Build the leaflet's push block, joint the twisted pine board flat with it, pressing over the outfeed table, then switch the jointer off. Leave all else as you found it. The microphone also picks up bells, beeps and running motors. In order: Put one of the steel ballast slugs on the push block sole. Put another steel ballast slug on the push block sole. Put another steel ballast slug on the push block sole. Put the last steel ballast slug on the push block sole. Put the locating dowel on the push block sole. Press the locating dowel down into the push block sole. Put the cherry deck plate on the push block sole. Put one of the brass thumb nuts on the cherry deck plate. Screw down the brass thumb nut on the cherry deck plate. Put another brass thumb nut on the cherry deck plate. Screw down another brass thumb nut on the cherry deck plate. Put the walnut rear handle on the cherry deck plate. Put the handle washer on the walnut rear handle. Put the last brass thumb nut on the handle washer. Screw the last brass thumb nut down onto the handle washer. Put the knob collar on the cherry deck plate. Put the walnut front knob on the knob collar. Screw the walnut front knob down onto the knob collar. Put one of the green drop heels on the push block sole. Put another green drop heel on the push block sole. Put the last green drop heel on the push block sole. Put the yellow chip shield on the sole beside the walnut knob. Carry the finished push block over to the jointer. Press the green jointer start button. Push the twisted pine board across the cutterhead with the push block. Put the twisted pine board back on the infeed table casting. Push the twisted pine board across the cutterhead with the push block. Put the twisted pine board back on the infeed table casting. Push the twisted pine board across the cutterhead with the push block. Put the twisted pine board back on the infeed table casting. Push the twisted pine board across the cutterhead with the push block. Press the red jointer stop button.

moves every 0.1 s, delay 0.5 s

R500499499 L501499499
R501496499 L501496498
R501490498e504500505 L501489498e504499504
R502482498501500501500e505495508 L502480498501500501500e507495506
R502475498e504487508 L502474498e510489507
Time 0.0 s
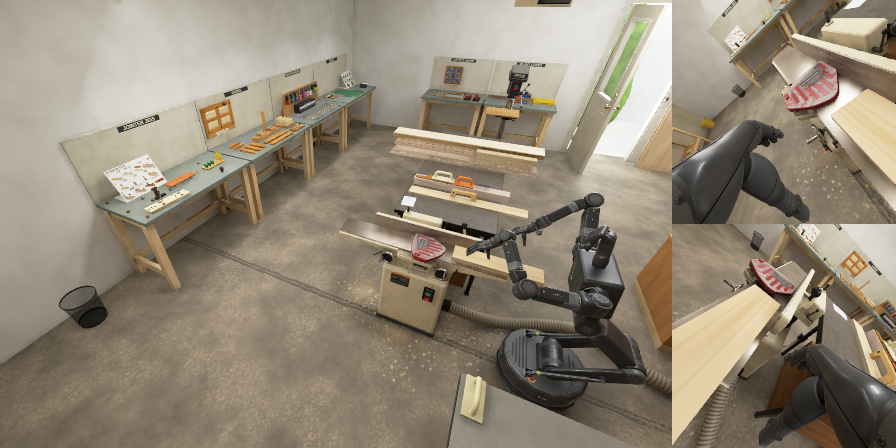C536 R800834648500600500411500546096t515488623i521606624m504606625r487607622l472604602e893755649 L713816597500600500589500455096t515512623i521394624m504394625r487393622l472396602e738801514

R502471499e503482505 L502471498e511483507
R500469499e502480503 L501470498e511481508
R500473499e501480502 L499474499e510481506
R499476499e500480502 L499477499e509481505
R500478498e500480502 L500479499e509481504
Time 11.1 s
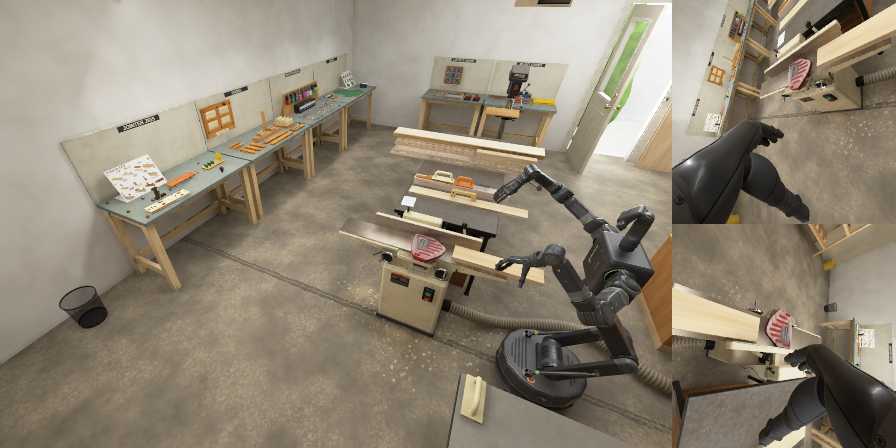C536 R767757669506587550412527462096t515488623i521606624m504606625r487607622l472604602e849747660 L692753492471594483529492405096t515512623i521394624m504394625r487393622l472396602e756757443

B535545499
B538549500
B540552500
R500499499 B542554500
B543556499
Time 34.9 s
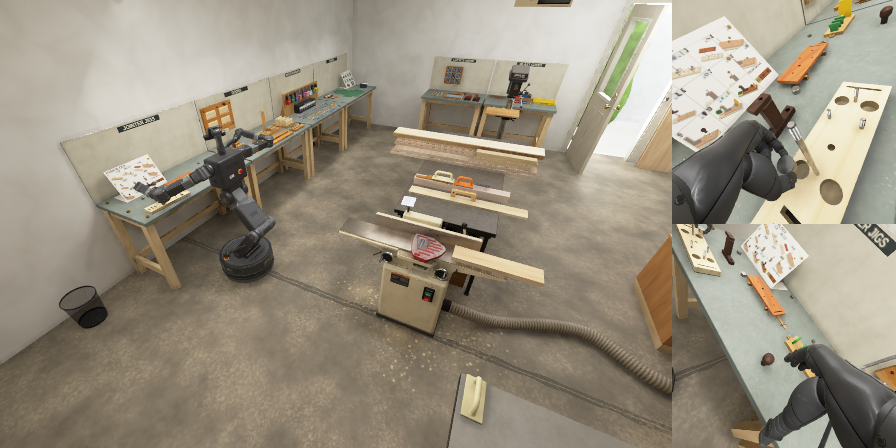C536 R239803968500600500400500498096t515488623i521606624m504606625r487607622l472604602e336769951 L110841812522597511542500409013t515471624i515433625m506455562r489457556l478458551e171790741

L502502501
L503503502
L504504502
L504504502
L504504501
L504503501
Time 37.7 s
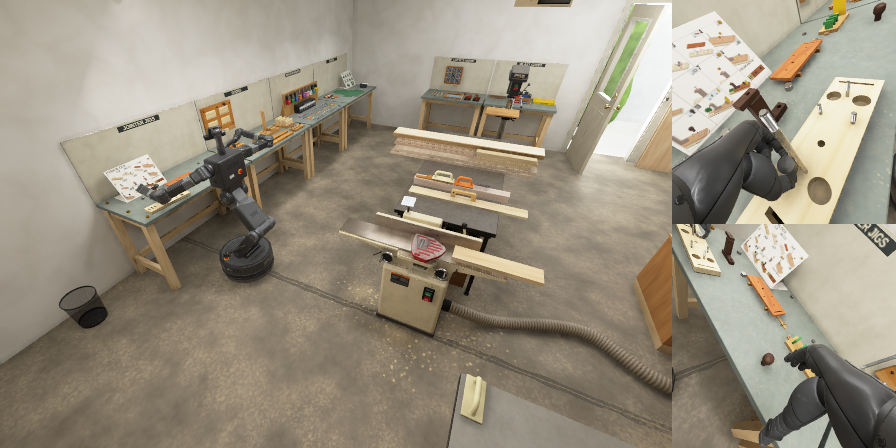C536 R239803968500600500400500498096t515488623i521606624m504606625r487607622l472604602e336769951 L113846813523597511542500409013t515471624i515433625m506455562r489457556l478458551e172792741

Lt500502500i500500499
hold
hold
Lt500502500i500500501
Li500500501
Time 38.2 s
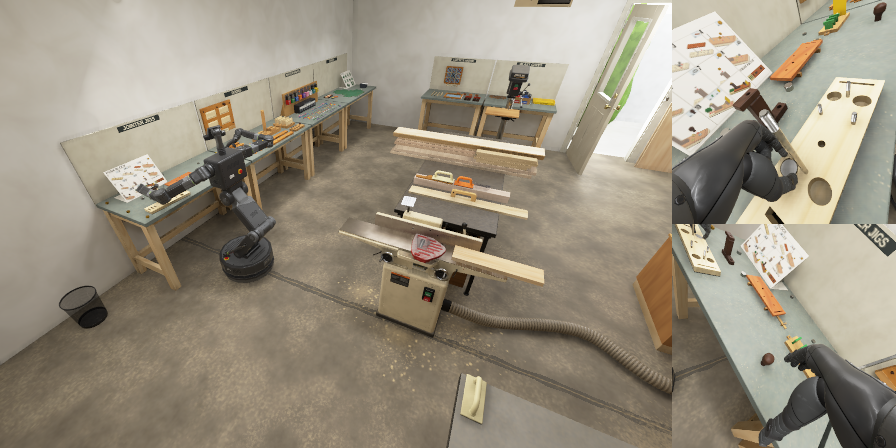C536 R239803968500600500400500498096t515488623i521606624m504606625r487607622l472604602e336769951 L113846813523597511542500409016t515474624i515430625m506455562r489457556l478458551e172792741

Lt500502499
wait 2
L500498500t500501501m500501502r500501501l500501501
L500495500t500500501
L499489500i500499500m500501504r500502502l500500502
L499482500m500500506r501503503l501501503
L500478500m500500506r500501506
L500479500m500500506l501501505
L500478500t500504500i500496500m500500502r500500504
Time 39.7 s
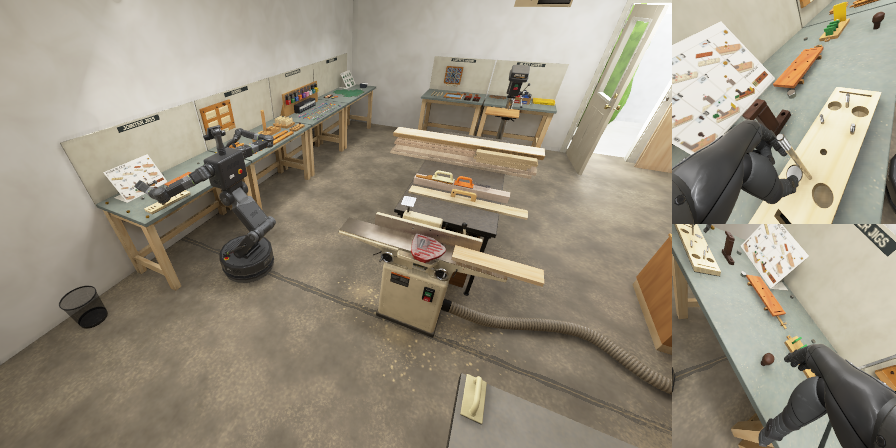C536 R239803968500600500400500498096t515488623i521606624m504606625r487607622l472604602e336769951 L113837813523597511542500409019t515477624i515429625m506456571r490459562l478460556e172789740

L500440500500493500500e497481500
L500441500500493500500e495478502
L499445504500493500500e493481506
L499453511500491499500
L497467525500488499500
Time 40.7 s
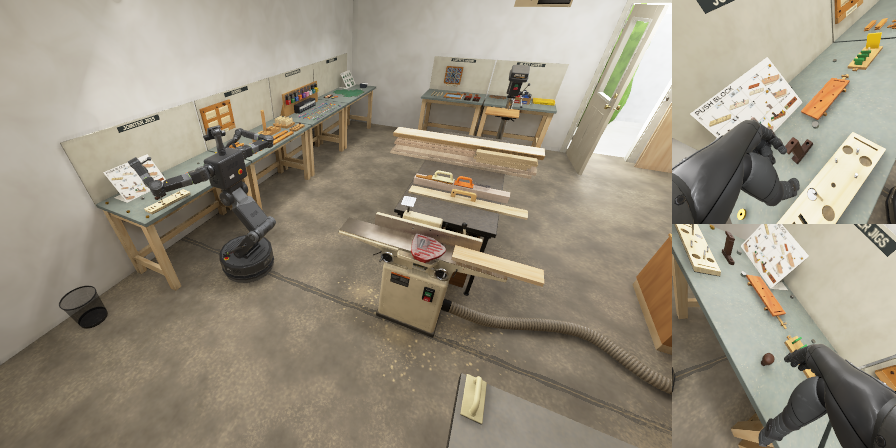C536 R239803968500600500400500498096t515488623i521606624m504606625r487607622l472604602e336769951 L113789816520597516562500421025t515481624i515425625m506456574r490460566l479461560e169774739

L494499556500482501500
L494500556500482500500
L494501555500482500500e489489552
L494505553500483500500
L495517539501486501500
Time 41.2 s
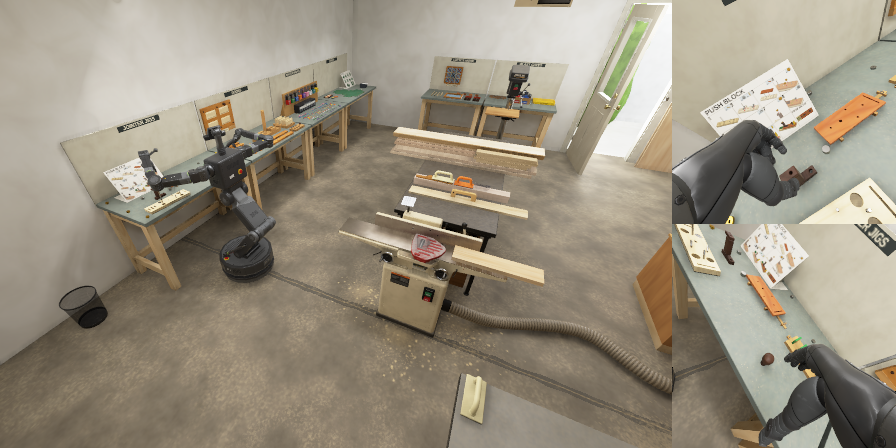C536 R239803968500600500400500498096t515488623i521606624m504606625r487607622l472604602e336769951 L110786843515597520582499442025t515481624i515425625m506456574r490460566l479461560e160772755

L498536522501489501500
L499550506500491500500
L500556499500492500500
L500558498500492500500e503525496
L501559499501493501500e503525498
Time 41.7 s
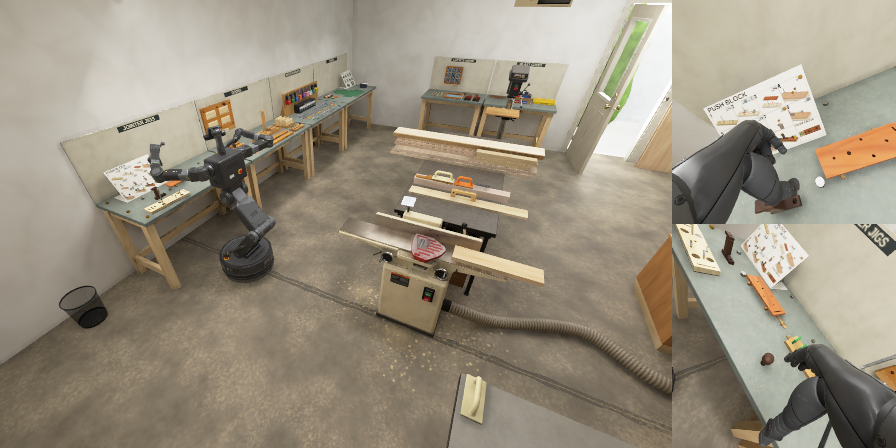C536 R239803969500600500400500498096t515488623i521606624m504606625r487607622l472604602e336769951 L107788871508597523595499469025t515481624i515425625m506456574r490460566l479461560e154768780

L501559499500493501500e504526500
L501559499500493500500e505528503
L500553499500493500500e505525505
L500542499500495500500e505519505
L500526499500497500500
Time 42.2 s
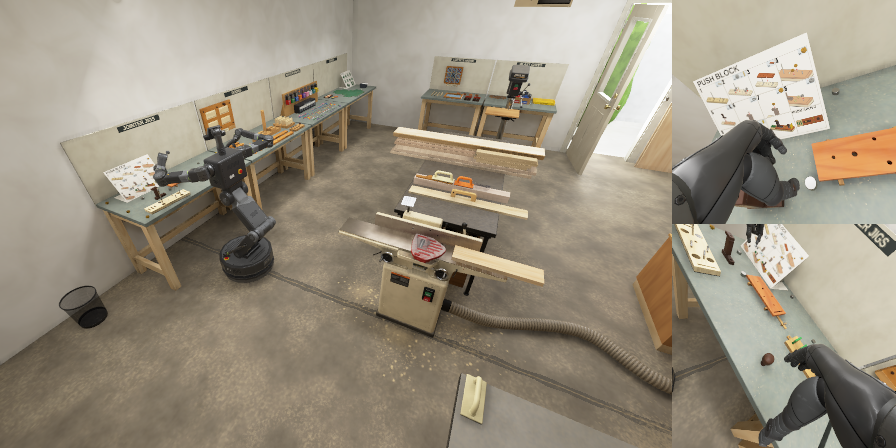C536 R239803968500600500400500498096t515488623i521606624m504606625r487607622l472604602e336769951 L106814875504597524599500484025t515481624i515425625m506456574r490460566l479461560e155779785

L500512498
hold
hold
hold
hold
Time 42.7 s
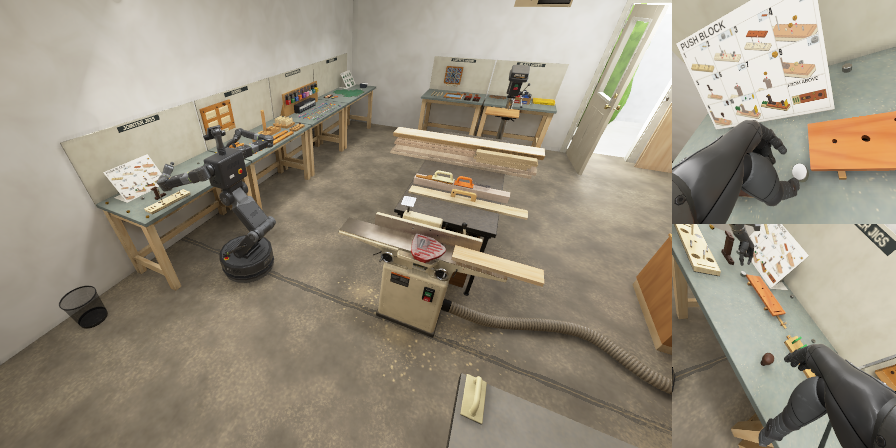C536 R239803969500600500400500498096t515488623i521606624m504606625r487607622l472604602e336769951 L106838875501597524600500494025t515481624i515425625m506456574r490460566l479461560e157791786

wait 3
L500504500
L500509503501499500500
L500515504
L500517504
L500516502
L500514500
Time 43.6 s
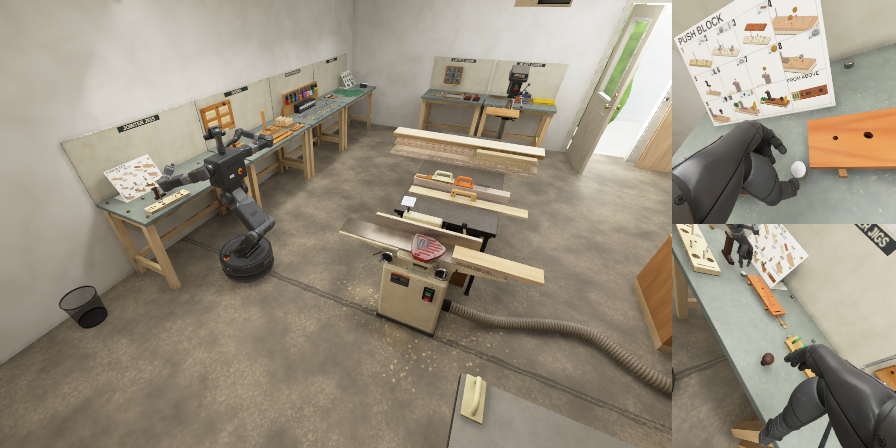C536 R239803969500600500400500498096t515488623i521606624m504606625r487607622l472604602e336769951 L106842875501597524600500495025t515481624i515425625m506456574r490460566l479461560e157792787

L500509499
L500506499
L500503499
hold
hold
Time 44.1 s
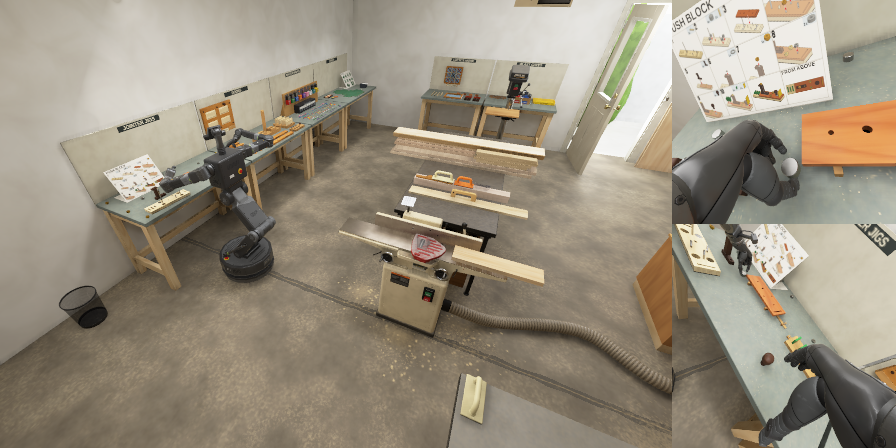C536 R239803969500600500400500498096t515488623i521606624m504606625r487607622l472604602e336769951 L106849877501597525600500496025t515481624i515425625m506456574r490460566l479461560e159796789

Lt500497500i500503500
L500499499t500495500i500505500
hold
Lt500496500i500505500
Lt500496500i500505500
Lt500496500i500505500
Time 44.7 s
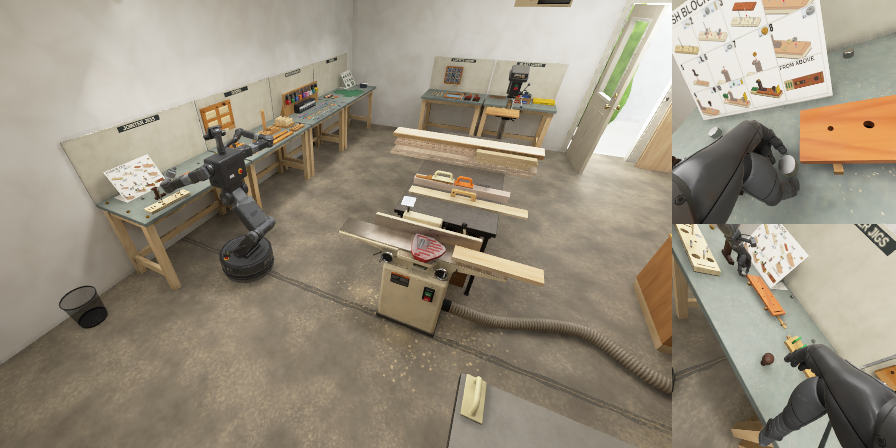C536 R239803969500600500400500498096t515488623i521606624m504606625r487607622l472604602e336769951 L106852877501597525600500496025t515481624i515425625m506456574r490460566l479461560e159797789

Lt500499500i500501500
Lt500494498i500507498m500500499r500500499l500500499
Lt501486496i502515495m500500497r500500497l500500497
Lt502480494i503520493
Li503519494m500500497r500500497
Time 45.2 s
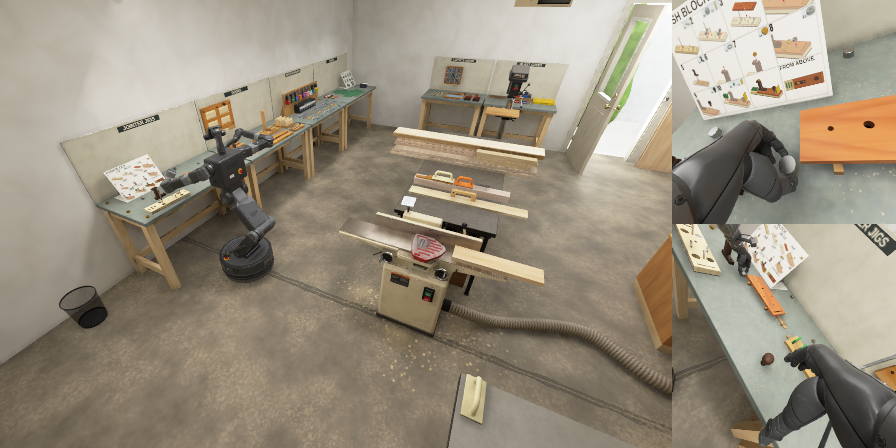C536 R239803969500600500400500498096t515488623i521606624m504606625r487607622l472604602e336769951 L106852877501597525600500496016t515475624i515431626m506456574r490460566l479461560e159797789

Lm500500497r500500497l501499498
Lm500500497l501499498
Lm500500497r500500497l501499498
Lm500500497l500500498
Lm500500497r500499497l500500498
hold
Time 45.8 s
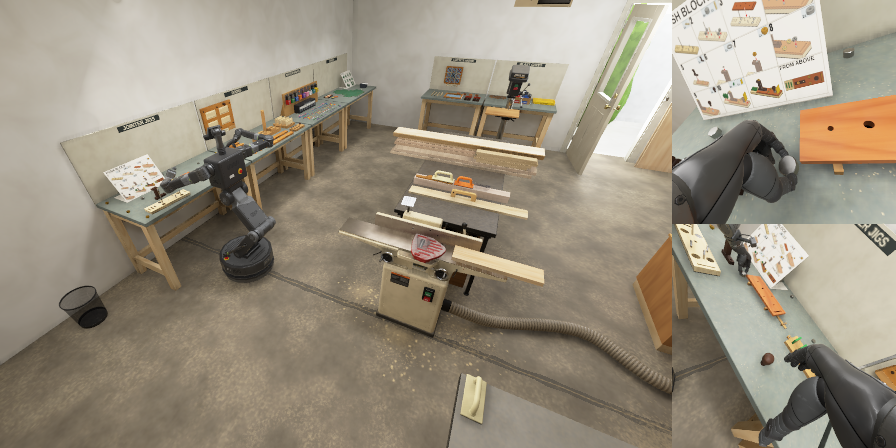C536 R239803969500600500400500498096t515488623i521606624m504606625r487607622l472604602e336769951 L106852877501597525600500496013t515473624i516434625m506456571r490460563l479461557e159797790

Lm500500497r500499498l500499498
L500498499
L500495499
L500491499m500499499r499499499l500499499
L501483496
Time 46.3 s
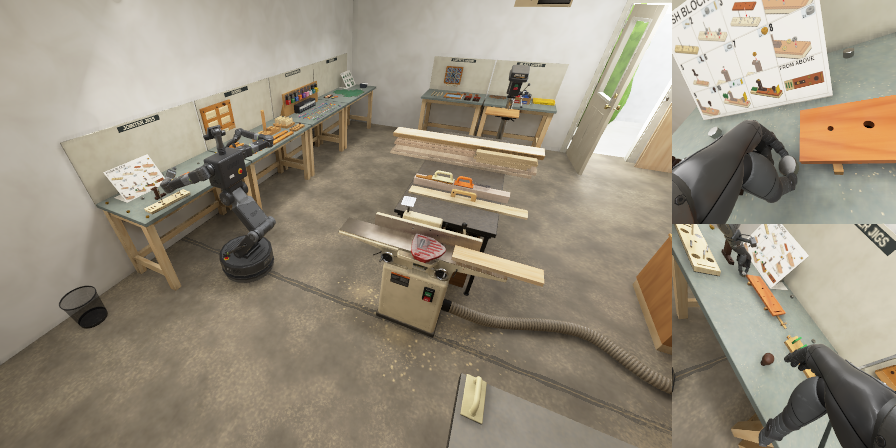C536 R239803969500600500400500498096t515488623i521606624m504606625r487607622l472604602e336769951 L106852877501597525600500496013t515473624i516434625m507456566r490459559l479460553e159797790

L502475493e495487491
L503462486r500499499e494481483
L505453479e495478476
L506447475e496477474
L507447474e497477475
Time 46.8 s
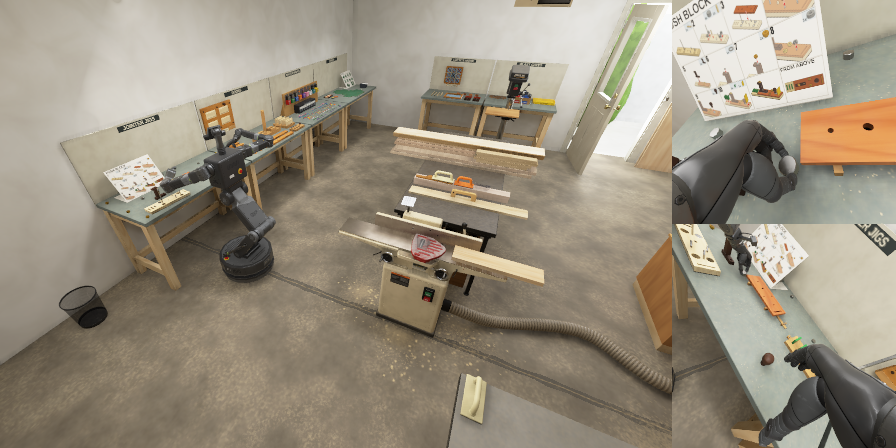C536 R239803969500600500400500498096t515488623i521606624m504606625r487607622l472604602e336769951 L106850877501597525600500496013t515473624i516434625m507455563r490458557l478459551e159797789

L507447475e498476477
L506446475
L506447474
L506451472
L508462466
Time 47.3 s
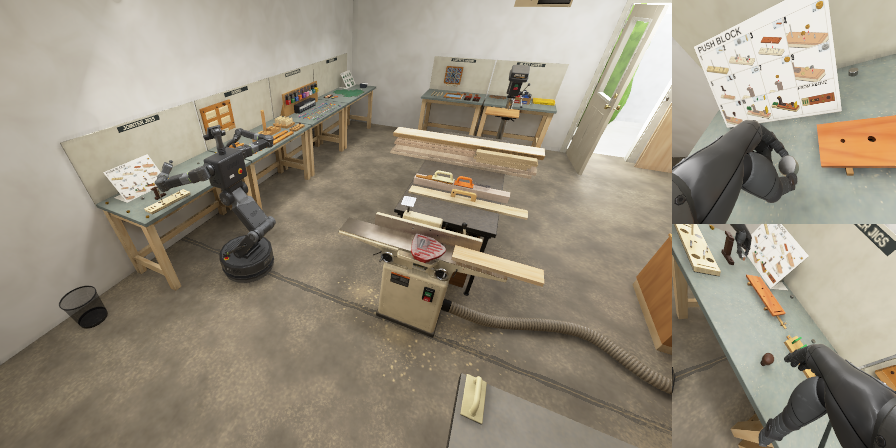C536 R239803968500600500400500498096t515488623i521606624m504606625r487607622l472604602e336769951 L108829868500597525600501496014t515473624i516434625m507455563r490457556l478458551e157788780

L510474458
L513487450
L514494446
L514499443e526496448
L514500443e531494448
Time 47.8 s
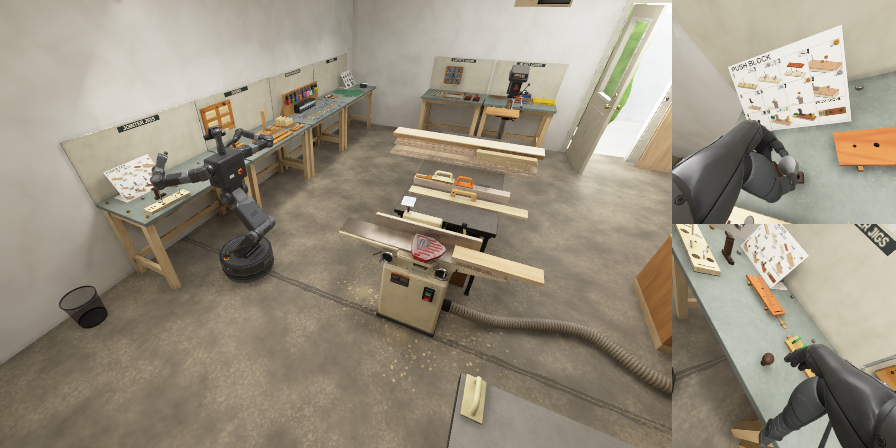C536 R239803969500600500400500498096t515488623i521606624m504606625r487607622l472604602e336769951 L111806857501597525600500496014t515473624i516434625m507455563r490457556l478458551e156777769

L514500444e535494450
L514500446e538494454
L513503448
L512508452
L508524467
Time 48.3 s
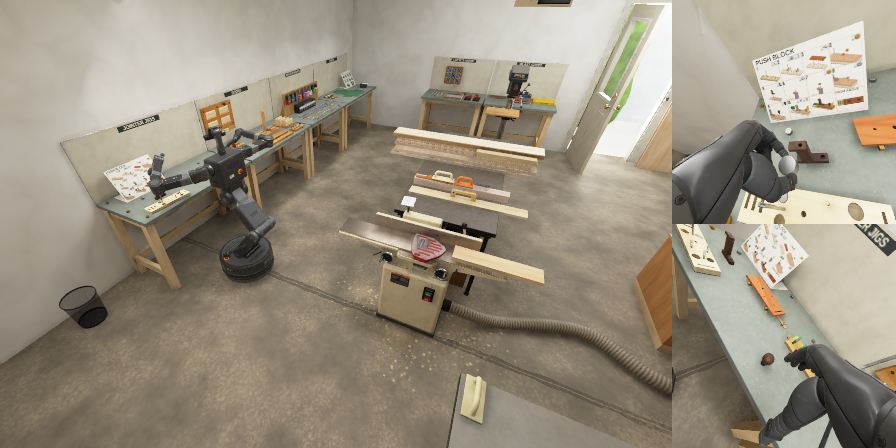C536 R239803968500600500400500498096t515488623i521606624m504606625r487607622l472604602e336769951 L118799830500597525600501496014t515473624i516434625m507455563r490457556l478458551e165775746

L504539484
L500552496
L499557500
L499558501
L499555500
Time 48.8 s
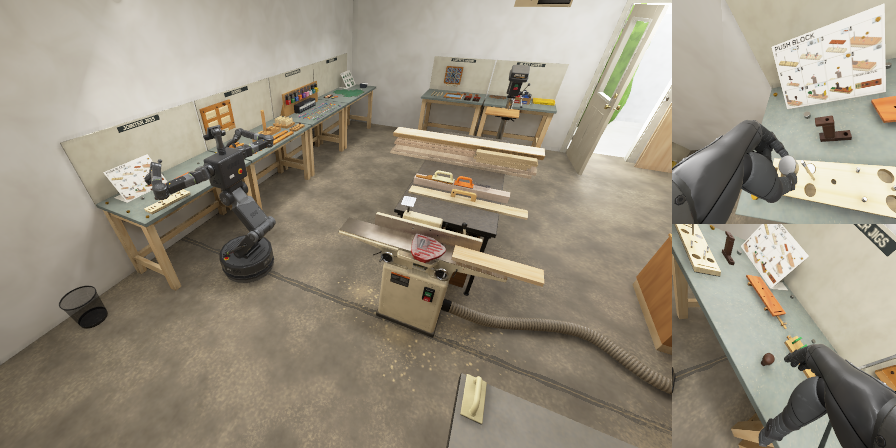C536 R239803968500600500400500498096t515488623i521606624m504606625r487607622l472604602e336769951 L124802804500597525600501496014t515473624i516434625m507455563r490457556l478458551e184771723

L500546500
L500534500
L500518500
L499507500
hold
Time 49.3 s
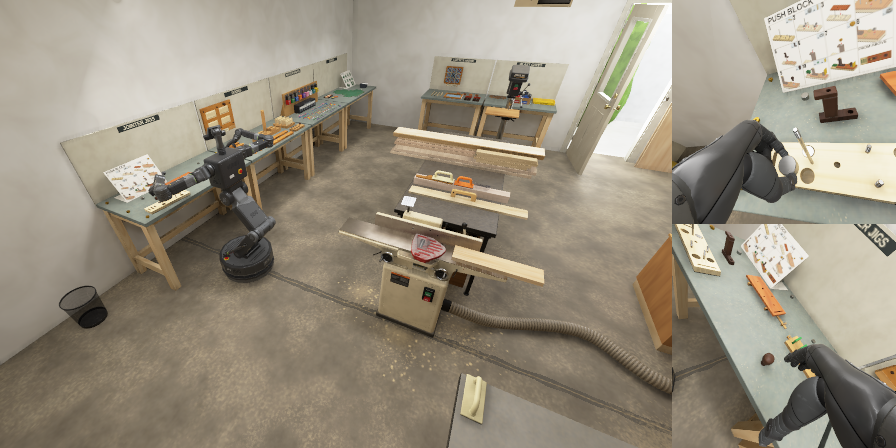C536 R239803968500600500400500498096t515488623i521606624m504606625r487607622l472604602e336769951 L125828802501597525600500496014t515473624i516434625m507455563r490457556l478458551e189773720

hold
hold
hold
hold
L499499501
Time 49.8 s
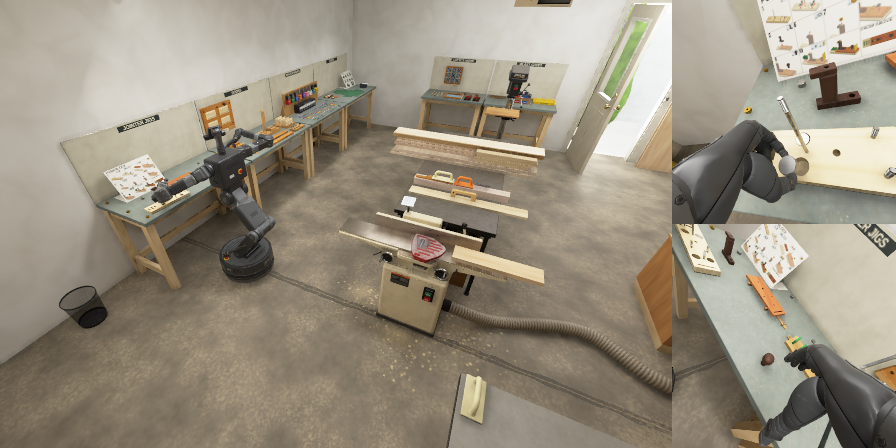C536 R239803968500600500400500498096t515488623i521606624m504606625r487607622l472604602e336769951 L125841802501597525600500496014t515473624i516434625m507455563r490457556l478458551e187776721

Lt503480494
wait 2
L499500501
L499502503
L499503505
L499503505
L499503506
L499503506
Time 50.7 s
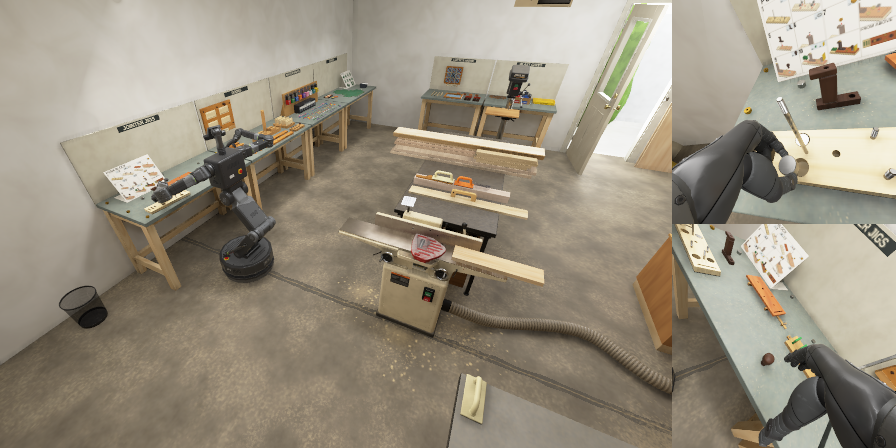C536 R239803968500600500400500498096t515488623i521606624m504606625r487607622l472604602e336769951 L125841802501597525600500496014t515473624i516434625m507455563r490457556l478458551e187777721

L499503506
L499503504
L499504503
L499505501
L499505501
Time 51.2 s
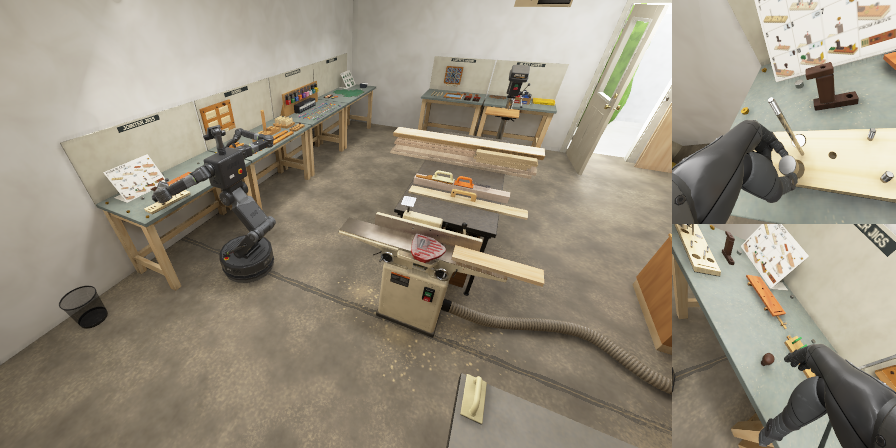C536 R239803968500600500400500498096t515488623i521606624m504606625r487607622l472604602e336769951 L124842804501597525600500496014t515473624i516434625m507455563r490457556l478458551e185778723

L499504500
L500503500
L500503499
L500503500
L499499500
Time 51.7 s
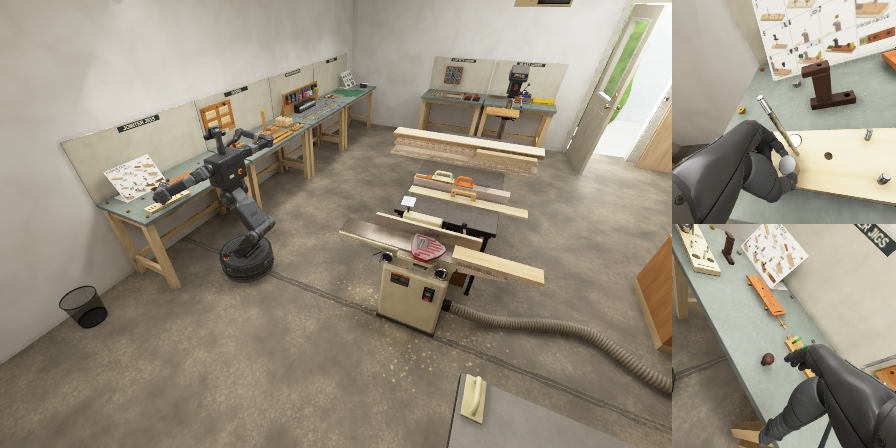C536 R239803968500600500400500498096t515488623i521606624m504606625r487607622l472604602e336769951 L124844806501597525600500496014t515473624i516434625m507455563r490457556l478458551e184780724

hold
hold
hold
hold
hold
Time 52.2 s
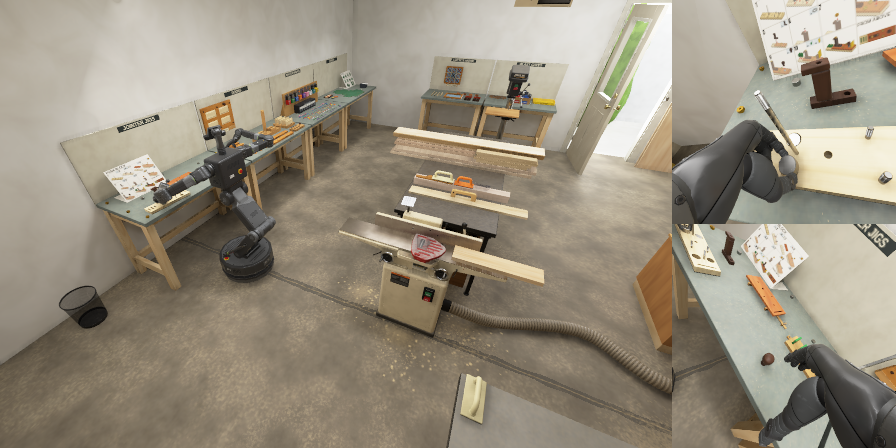C536 R239803968500600500400500498096t515488623i521606624m504606625r487607622l472604602e336769951 L124845806500597525600501496013t516473624i516434625m507455563r490457556l478458551e184780724

L499500500
hold
L500502500
L500503500
L499503500
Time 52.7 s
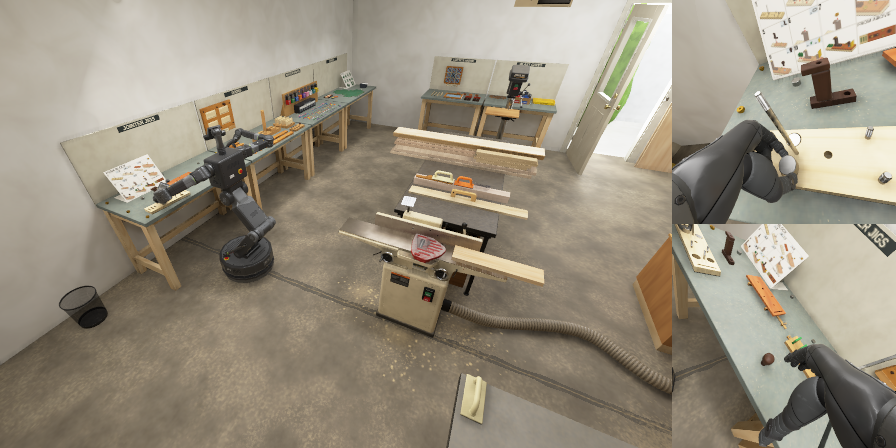C536 R239803968500600500400500498096t515488623i521606624m504606625r487607622l472604602e336769951 L124845806501597525600500496014t516473624i516434625m507455563r490457556l478458551e184780724

L499503500
L499500500
hold
L499500501
hold
